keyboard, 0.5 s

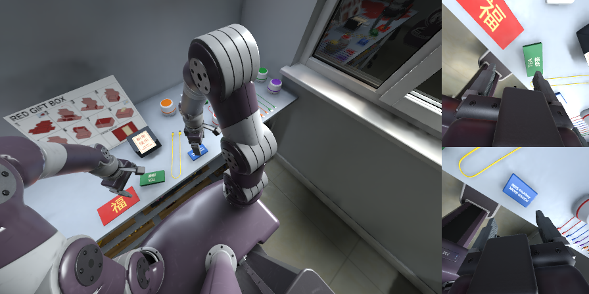R -95 584 356, 0 100 0, 10 0 99, 83. L -345 589 178, 0 100 -1, 19 1 98, 81. Base. Camera 711, 0 86 50, 100 0 0

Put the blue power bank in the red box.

R> a25 f22 w21 q40 L> d16 f17 w50 q20
